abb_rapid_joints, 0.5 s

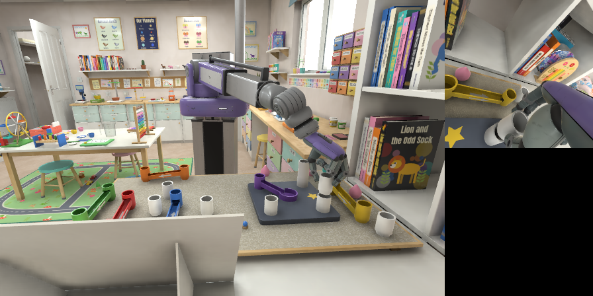R joints -34 82 201 26 -53 -46, 637 486 140, 1 -1 -100, 34 94 0, 30, tips 15 25 122, 24 69 123, 7 70 123, -8 28 65, -17 31 56. Torso joints 695. Base. Camera 1247 318 415, -94 -18 -30, -18 98 -2
MoveAbsJ [-33.9,82.1,201.5,25.6,-53.5,-46.5], vmax, fine, tool0;
g_MoveTo 29.9;
Set_thumb [15.1,24.6,121.7];
Set_index [24.3,69.5,122.9];
Set_middle [6.5,69.5,123.1];
Set_ring [-7.9,28.3,64.5];
Set_little [-16.6,30.9,56.0];
Set_torso [695.2];
Set_base [0.0,0.0,0.0];

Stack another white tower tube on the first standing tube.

MoveAbsJ [-34.0,80.9,204.0,25.5,-52.3,-46.9], vmax, fine, tool0;
g_MoveTo 14.8;
Set_thumb [16.1,35.5,118.8];
Set_index [23.4,64.3,122.1];
Set_middle [6.4,64.2,121.6];
Set_ring [-8.1,28.4,63.2];
Set_little [-16.1,30.7,57.2];
Set_base [-0.1,0.2,0.0];
